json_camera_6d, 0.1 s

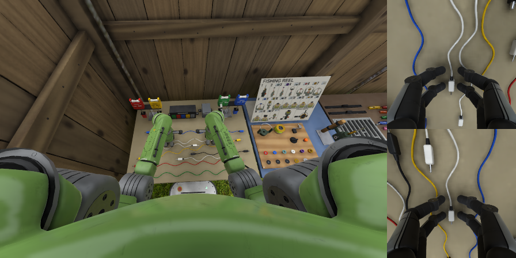R 103 66 862, 0 44 90, -5 -89 44, 22, tips 19 -19 147, 18 19 147, -18 19 147, -18 -19 147. L -153 78 856, 0 45 89, 5 89 -45, 22, tips 18 19 147, 18 -19 147, -18 -19 147, -18 19 146. Base. Camera 822, 0 -45 -90
{"right": {"position": [0.103, 0.066, 0.862], "rotation": [-0.999, 0.043, -0.019, -0.047, -0.895, 0.445], "gripper": 0.022, "thumb": [0.019, -0.019, 0.147], "index": [0.018, 0.019, 0.147], "middle": [-0.018, 0.019, 0.147], "ring": [-0.018, -0.019, 0.147]}, "left": {"position": [-0.153, 0.078, 0.856], "rotation": [0.999, -0.043, 0.026, 0.050, 0.893, -0.448], "gripper": 0.022, "thumb": [0.018, 0.019, 0.147], "index": [0.018, -0.019, 0.147], "middle": [-0.018, -0.019, 0.147], "ring": [-0.018, 0.019, 0.146]}, "base": [0.000, 0.000, 0.000]}

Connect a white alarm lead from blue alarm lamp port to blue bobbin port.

{"right": {"position": [0.103, 0.069, 0.867], "rotation": [-0.999, 0.043, -0.020, -0.047, -0.896, 0.442], "gripper": 0.022, "thumb": [0.019, -0.019, 0.147], "index": [0.018, 0.018, 0.147], "middle": [-0.018, 0.019, 0.147], "ring": [-0.018, -0.020, 0.147]}, "left": {"position": [-0.153, 0.081, 0.861], "rotation": [0.999, -0.044, 0.026, 0.051, 0.894, -0.446], "gripper": 0.022, "thumb": [0.018, 0.019, 0.147], "index": [0.018, -0.019, 0.147], "middle": [-0.018, -0.020, 0.147], "ring": [-0.018, 0.019, 0.146]}, "base": [0.000, 0.000, 0.000]}
